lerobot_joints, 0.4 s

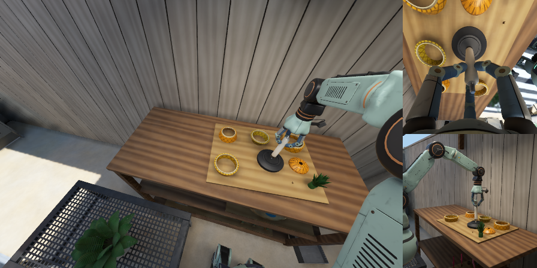R joints -2 26 84 0 64 -167, 530 23 186, -3 1 -100, -98 19 3, 17, tips 0 -14 146, 15 9 146, -16 9 146. Torso joints 285. Base. Camera 44 238 672, 61 24 -76, 37 -93 0
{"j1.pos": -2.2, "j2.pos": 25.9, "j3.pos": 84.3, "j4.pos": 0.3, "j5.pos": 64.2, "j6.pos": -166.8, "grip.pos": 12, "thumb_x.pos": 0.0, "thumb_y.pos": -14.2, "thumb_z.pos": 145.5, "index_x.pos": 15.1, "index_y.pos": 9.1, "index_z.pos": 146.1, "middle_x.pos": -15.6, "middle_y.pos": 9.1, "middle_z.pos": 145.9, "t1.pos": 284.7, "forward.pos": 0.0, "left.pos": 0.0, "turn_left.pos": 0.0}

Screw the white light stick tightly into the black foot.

{"j1.pos": -2.2, "j2.pos": 26.6, "j3.pos": 84.3, "j4.pos": 0.1, "j5.pos": 63.9, "j6.pos": -166.7, "grip.pos": 2, "thumb_x.pos": 0.0, "thumb_y.pos": 4.3, "thumb_z.pos": 134.9, "index_x.pos": -11.8, "index_y.pos": -4.9, "index_z.pos": 128.2, "middle_x.pos": 10.3, "middle_y.pos": -4.3, "middle_z.pos": 128.9, "t1.pos": 284.7, "forward.pos": 0.0, "left.pos": -0.2, "turn_left.pos": 0.0}
